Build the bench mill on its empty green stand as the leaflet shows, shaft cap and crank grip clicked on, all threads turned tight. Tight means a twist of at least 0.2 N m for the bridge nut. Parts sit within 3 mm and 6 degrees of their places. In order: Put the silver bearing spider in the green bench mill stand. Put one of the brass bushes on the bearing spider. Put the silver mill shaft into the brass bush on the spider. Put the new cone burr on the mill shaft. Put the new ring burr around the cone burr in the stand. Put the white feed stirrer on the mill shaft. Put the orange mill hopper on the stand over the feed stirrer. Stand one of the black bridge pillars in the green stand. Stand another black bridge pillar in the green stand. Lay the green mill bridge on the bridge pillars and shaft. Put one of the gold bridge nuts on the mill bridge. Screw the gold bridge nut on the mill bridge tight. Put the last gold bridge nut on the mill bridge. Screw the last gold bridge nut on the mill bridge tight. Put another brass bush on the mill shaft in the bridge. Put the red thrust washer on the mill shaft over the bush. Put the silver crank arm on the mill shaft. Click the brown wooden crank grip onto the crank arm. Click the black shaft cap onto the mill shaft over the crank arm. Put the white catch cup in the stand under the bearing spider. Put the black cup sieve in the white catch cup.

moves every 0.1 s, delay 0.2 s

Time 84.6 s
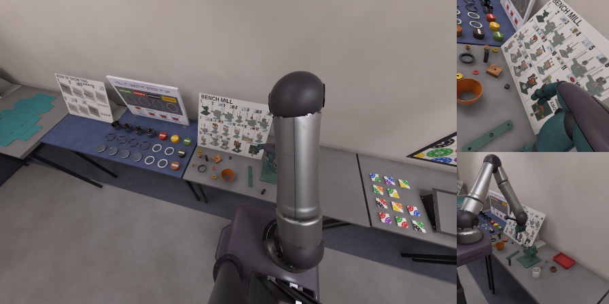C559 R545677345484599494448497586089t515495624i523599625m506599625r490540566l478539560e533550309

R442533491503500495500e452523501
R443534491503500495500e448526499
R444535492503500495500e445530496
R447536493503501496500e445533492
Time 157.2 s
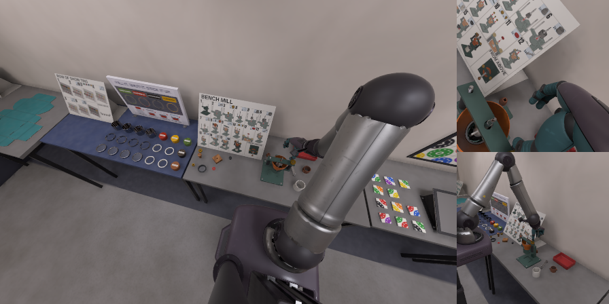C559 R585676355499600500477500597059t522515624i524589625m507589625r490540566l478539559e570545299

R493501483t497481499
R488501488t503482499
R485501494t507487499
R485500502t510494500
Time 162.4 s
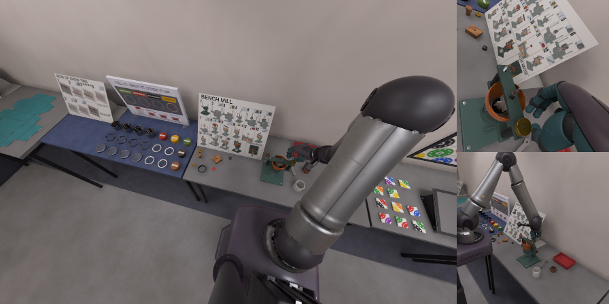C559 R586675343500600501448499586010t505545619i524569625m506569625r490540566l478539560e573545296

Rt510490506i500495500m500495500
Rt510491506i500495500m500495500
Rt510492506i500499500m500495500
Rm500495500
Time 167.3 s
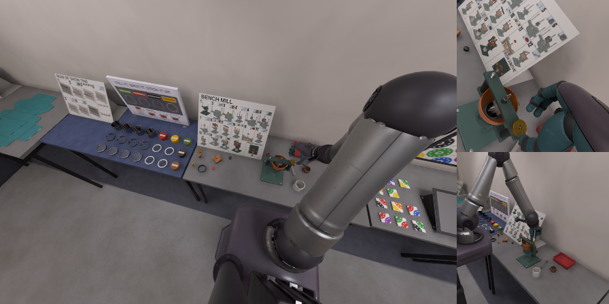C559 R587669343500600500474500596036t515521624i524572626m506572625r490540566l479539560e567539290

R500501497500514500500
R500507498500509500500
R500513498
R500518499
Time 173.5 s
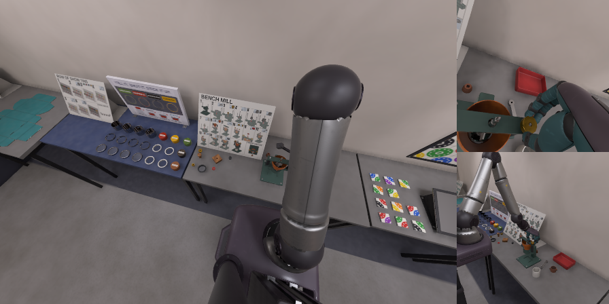C559 R586676342500600501565499576018t512527624i522561626m505560625r490543556l478542551e540544302

hold
hold
Rt502529489m501484492
R500500494t490511495i500486493
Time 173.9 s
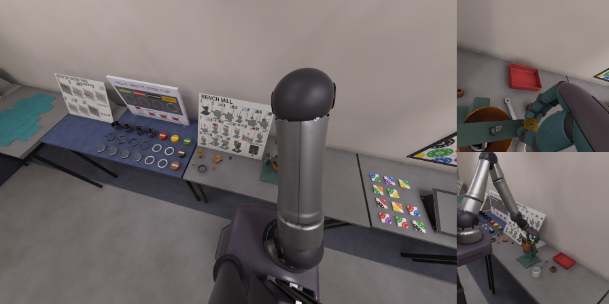C559 R586676342500600501574499567007t528537621i521558626m504560626r490543556l478542551e534545303

Rt491507498i500483493m500485493
Rm499484492
R499500497t490508497
R500500499t490510496i494482493m502483492
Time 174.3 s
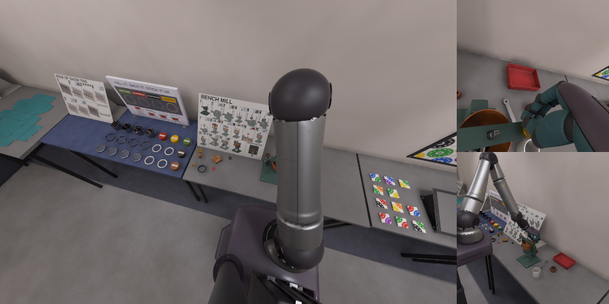C559 R587676342500600501575499566000t529551617i524556625m505557625r490543556l478542551e533546303

R500497500t490511495
R500492500m505485493
R500486498t492512494i500482492
R500482497m502484491
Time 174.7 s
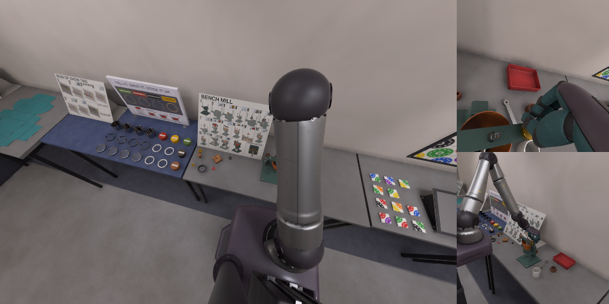C559 R587675343500600501575499566000t525551618i518554625m503554625r490543556l478542551e533546303

R498485497t493514493i499481492
Rt492515493i492481492m498491495
Rm500499500
Rt494515493i496479491m500500501
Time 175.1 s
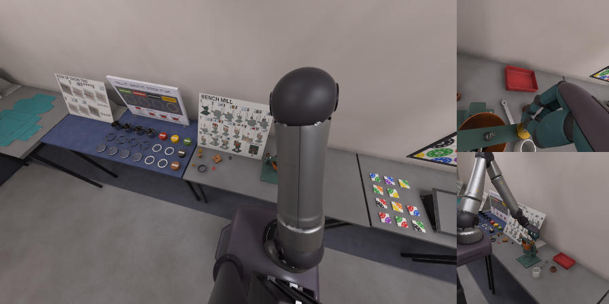C559 R587671343500600501575499566000t526549618i523555626m505539617r490543556l478542551e532543299

Rt494516492i491481492m500500501
Rt497516492i492481492m500499501
Rt497508496i495484494m500502502r500501498l500501498
Rt499498500i495495498m501505503
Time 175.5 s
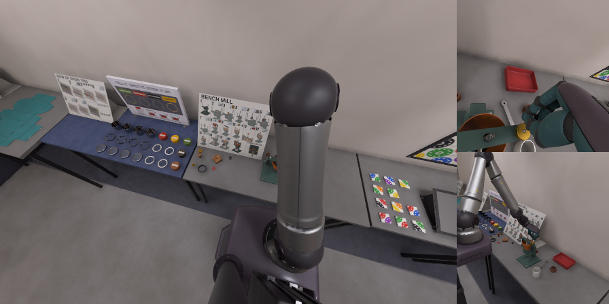C559 R587671343500600500575500566000t519551619i527553626m505539618r490543556l478542551e532542299

Rt499494502i497499500m501507504
Rt499488503i501504501m501515506r500499502l501498502
Rt498477505i501515502m501526508r500498506l501497507
Rt497470505i502519502m501530508r500497510l501497508
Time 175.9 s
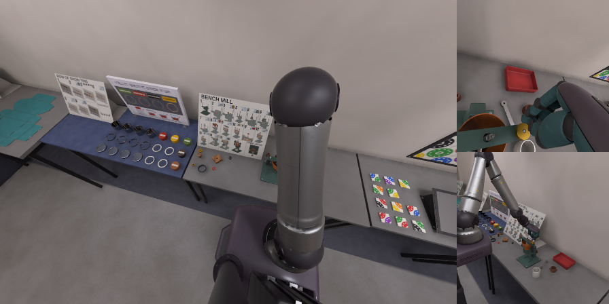C559 R587670343500600500575499566000t516550618i525552626m505539618r490543555l478542550e532542299

Rt496474503i500518500m499523505
Rt499488501m499512501
Ri498504498m500506500r500500502l500500502
Rm501503500r500500502
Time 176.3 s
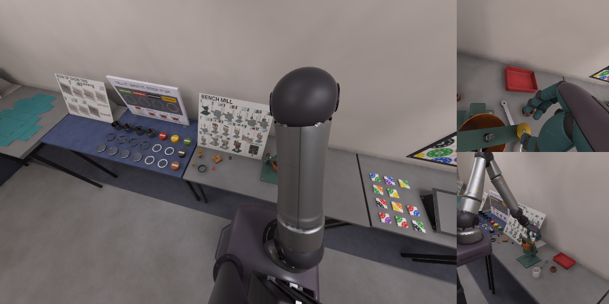C559 R587670343500600500575499566033t513522623i526571627m505568625r490540564l479539557e532542299

hold
Rt501501501
Rl501500501
Ri499499500
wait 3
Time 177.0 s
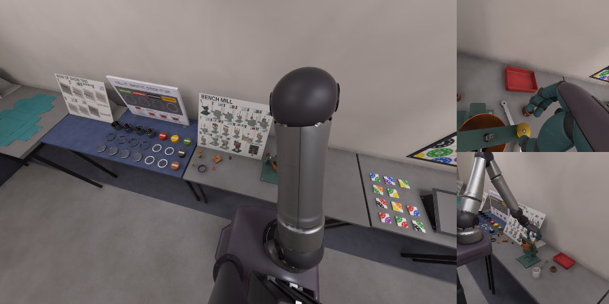C559 R587670343500600500575499566037t514521624i524572626m506573626r490540566l479539560e532542299

hold
hold
R502500498
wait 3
R500499499
R500499499500496500500
R500499499500491500500
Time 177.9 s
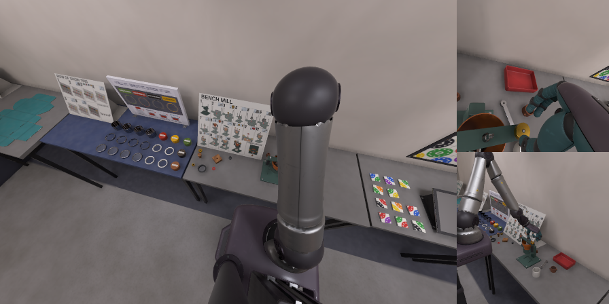C559 R587671343500600500575499566036t514521624i524572626m506573626r490540566l479539560e532542299

R501499498500485500500
R501499497500480500500
R500499498500477500500
R500499498500475501500
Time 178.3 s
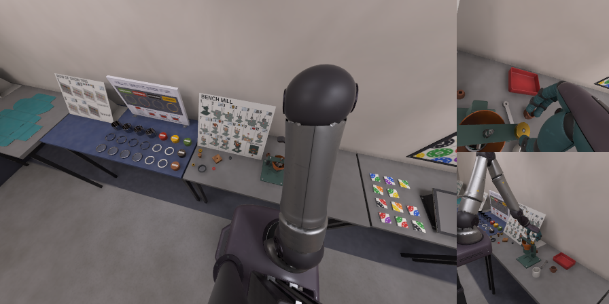C559 R587671343500600500567500574036t514521624i524572626m506573626r490540566l479539560e537541298

R499499498501474501500
R500499498501474501500
R500499497501474500500
R500499497500474500500
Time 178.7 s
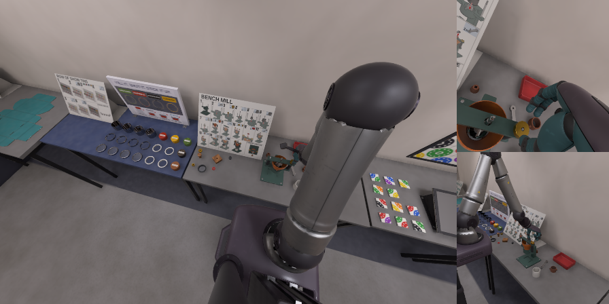C559 R587671343500600500544500590036t514521624i524572626m506573626r490540566l479539560e552538294

R500499498500474500500
R500499498500474501500e533502486
R499499497500474501500
R499500497500474501500
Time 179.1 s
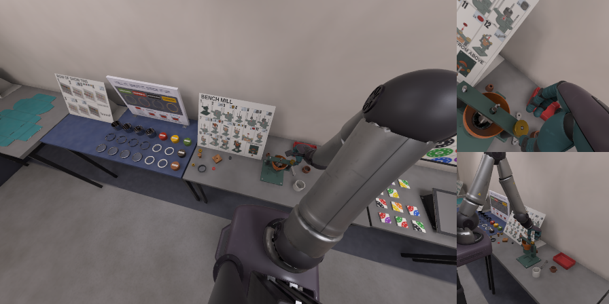C559 R587670343501600500516500599036t514521624i524572626m506573626r490540566l479539560e565537288

R499500497500474500500
R499500497500474500500
R499500497500474500500
R499500497500474500500
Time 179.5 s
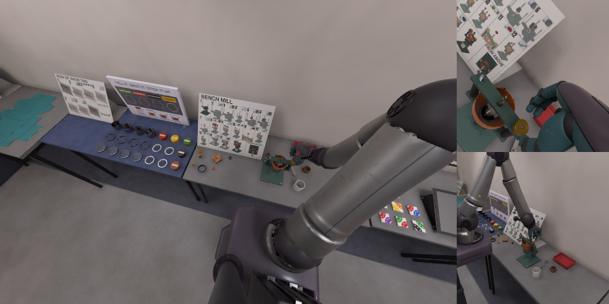C559 R587670342500600500487500599036t514521624i524572626m506573626r490540566l479539560e573538285

R499500497500476500500
R500500497499479500500
R500503497499484500500
R499508498500490501500
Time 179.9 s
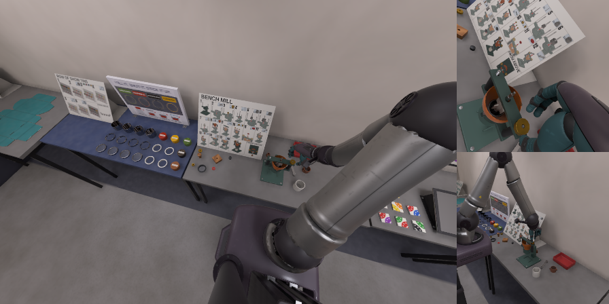C559 R586670342500600500459500591036t514521624i524572626m506573626r490540566l479539560e577540286

R500514499500495501500
R500517499
R500513499500499500500
R500507499
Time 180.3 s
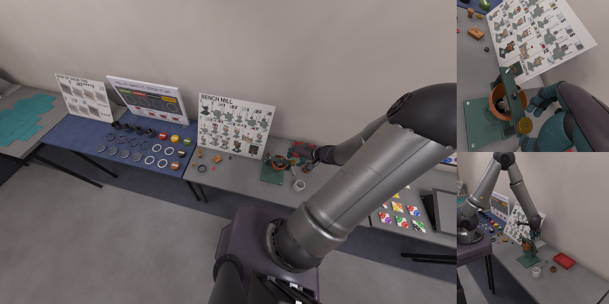C559 R586673342500600500449500586036t514521624i524572626m506573626r490540566l479539560e579542289

hold
Rt501505500i500494500m500494500
hold
Rt500505500i500494500m500494500
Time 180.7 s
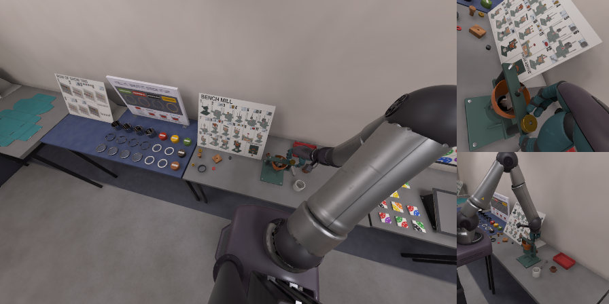C559 R586676341500600500448500586036t514521624i523572626m506572626r490540566l479539560e581545291

Rt500504500i500494500m500494500
Rt500504500i500494500m500494500
Rt500504500i500499499m500499499
Rt500506498i499495498m500496498r500500499
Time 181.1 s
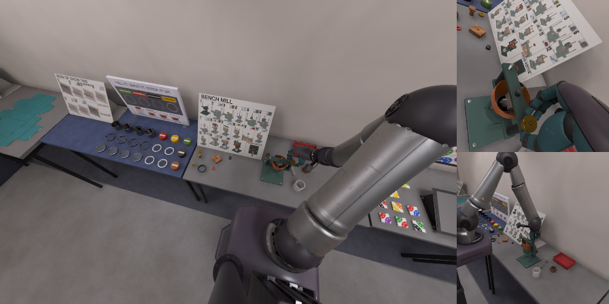C559 R586676342500600500448500586023t515527624i524565626m506565626r490540566l479539560e581545291

Rt502518494i498489496m500491495r500500497l500500498
Rt503528489i498483494m500485493
Rt503530488i497482494m499484493r500500497l501500497
Ri497483494r500500497
Rr500500497l501500497
Rr500500497
Rm501486494r500500497l500500498
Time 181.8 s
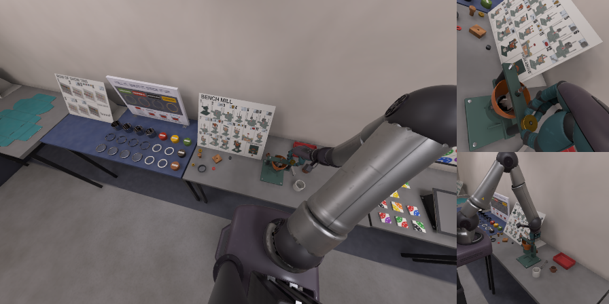C559 R586676341500600500448500586018t515530624i524563625m505562625r490540562l480539557e581545291

Rr500500497l500500498
hold
Rr499501498l500501498
hold
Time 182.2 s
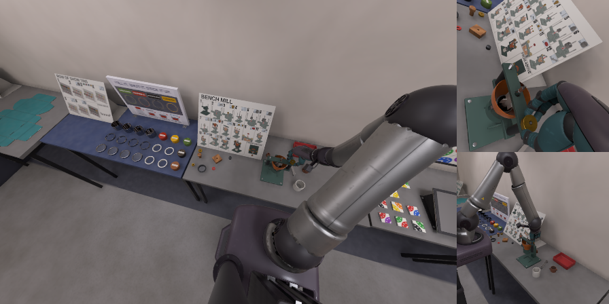C559 R586676342500600500449500586018t515530624i524563625m506562625r491540558l479539553e581545291

hold
R499499499r500502499l500501499
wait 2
R499499499500508500500
R499499499500516500500
R499499499500522500500
R499499499500523500500
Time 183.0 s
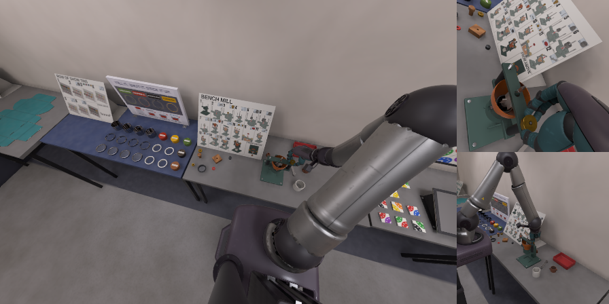C559 R586676342500600500450500587018t515530624i524563625m506562625r490542556l478541551e581544291

R500499499500517500500t507530487r499501499
R500499499500510500500e501497495
hold
Rt511531487
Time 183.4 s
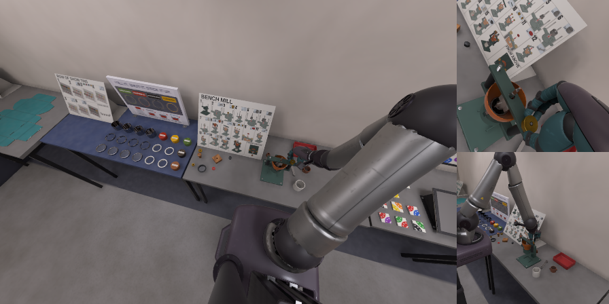C559 R586676342500600500471500596018t511529624i524561625m507563625r490542556l478541551e580543289

hold
hold
R500499499500506500500t512531487
R500499499500512500500
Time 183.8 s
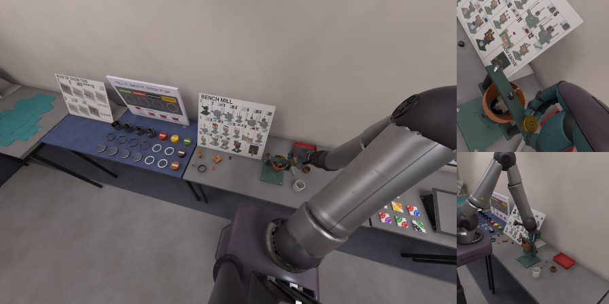C559 R586676342500600500475500597018t511530623i524562625m507563625r489543556l478541551e581543288

R500499499500516499500
R500499498500517499500t513531487
hold
R500499498500507500500
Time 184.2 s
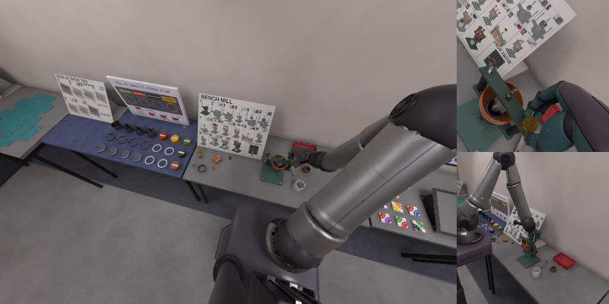C559 R586676342500600500489500599017t510530623i524561625m507563625r489543556l478541551e579542288

Rt516531487i496484494m498485493
hold
hold
R500498499500507500500
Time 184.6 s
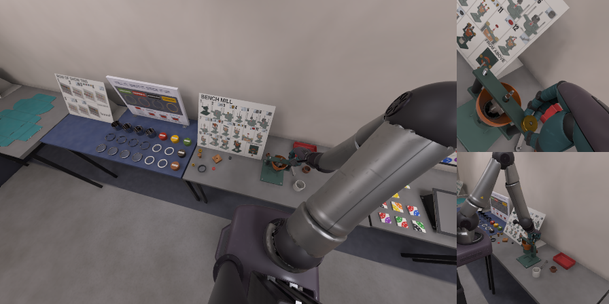C559 R586676341500600500494500600017t510530623i524562625m506563625r489543556l478541551e578542289

R500498499500512500500t518531487
R500499499500516500500
R499499499500517500500
R498499499500513499500
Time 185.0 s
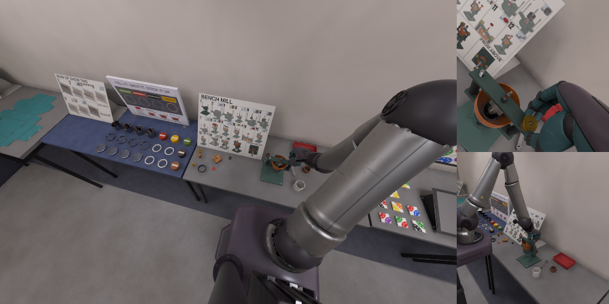C559 R586676342500600500501500600017t510530623i523562625m505562625r489543556l478541551e576541289

Rt519531486i497481492m501489495
hold
hold
hold
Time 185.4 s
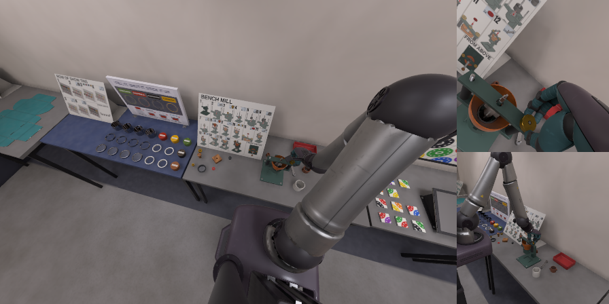C559 R586676342500600500514500599016t510531623i525562625m505560624r489543556l478541551e571541292

R497498499
R497498499500504501500
R497499499500509501500
R497499499500514500500
R497499499499517500500t520531486i495480492
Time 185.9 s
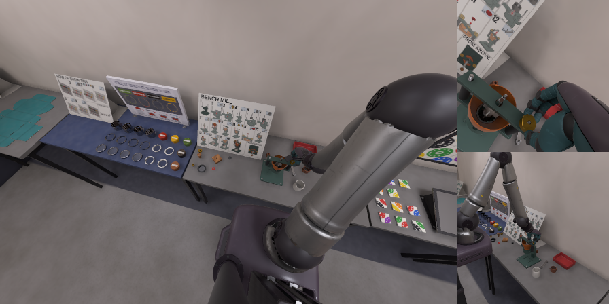C559 R586676341500600500516500599015t510531623i525563625m506560624r489543556l478541551e570541292

R497498499499515500500
R497498499500510500500
hold
R497499499500503500500
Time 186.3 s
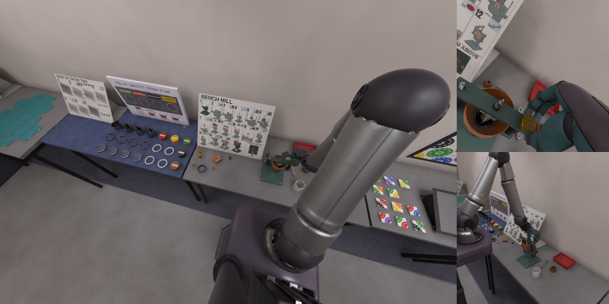C559 R587676341500600500531500595016t509531623i524563625m506560624r489543556l478541551e565541294

hold
Rt518530486m499494497
Rt512523492i498483494m499496498
Rt505508498i500494498m500499499
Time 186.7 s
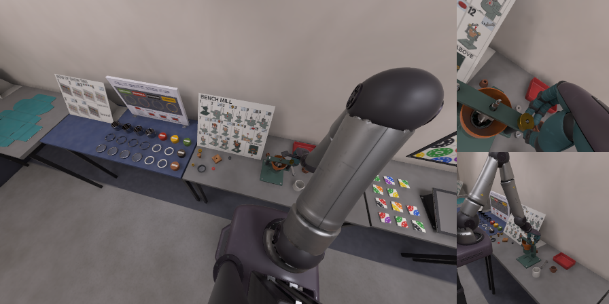C559 R587676341500600500534500594014t512532623i522564626m506557623r489543556l478541551e563541295

Rt500499500i500501500m501501500
Rt501497500i500503500m501503500
Rt502495500i499504500m501505500
Rt504490501i500509500m500513501r500499504l500500503
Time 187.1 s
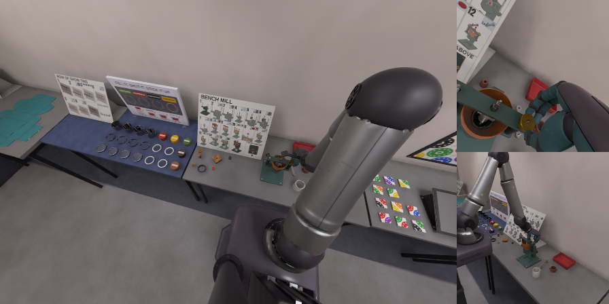C559 R587676341500600500535500594017t510530623i522566626m506558623r489543556l478541551e563541295

Rt505491500i501507499m500514501r500499503l500499503
Rt503495500i502503499m500512501r500498506l501498506
Rt501500500i501499500m500503501r500499504
Rm500498501l500500503
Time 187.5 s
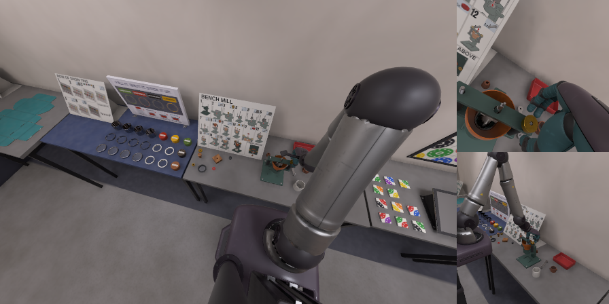C559 R586676341500600500534500594038t514520624i523574625m506573624r490542559l478541554e563540295

Rr500500502l500500502
Rm500498500r500500502
Rr500500502
R500499499r500500502l501500501
hold
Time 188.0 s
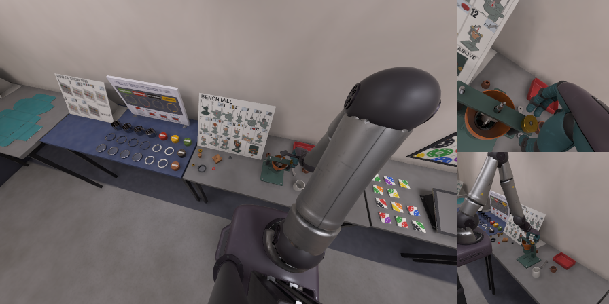C559 R586676341500600500534500594037t515521624i523572626m506573625r490541564l478539559e563540295

R500496499t500501500i500498500m500499500
R500490499t501506499i500496499m500496499r500500499l500500499
R500483499t500502500i500499500m500499500r500500501l500499500
R500478499t500500501l500500501
R500480499l500500501
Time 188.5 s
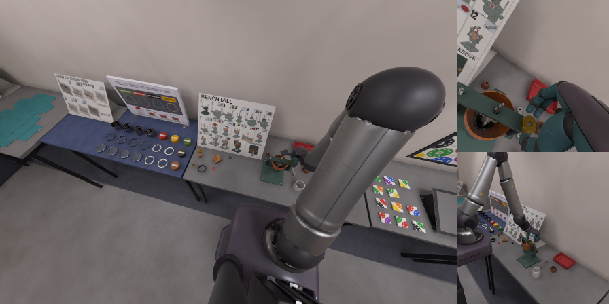C559 R586674342500600500534500594031t515524624i523570625m506570625r490541565l479539559e562540294

R500487499
hold
hold
R501499499
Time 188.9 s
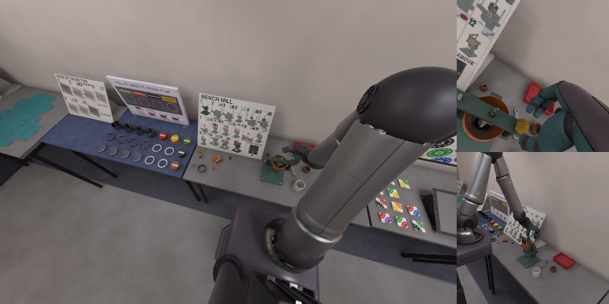C559 R586669342500600500534500594033t515523625i523571625m506571625r490541566l478539560e561536287

hold
hold
R496495500500496500500t500498500i500502500m500502500
R489491501500492500500
R476490505500486500500
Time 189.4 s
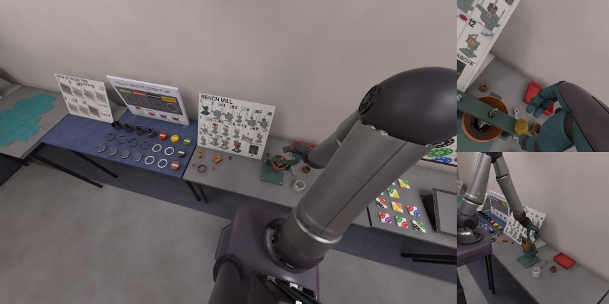C559 R586669342500600500534500594033t515523625i523571625m506571625r490541566l478539560e562536287

R462492508500482500500
R449498513500478500500
R440503516500477500500
R435508518501477500500
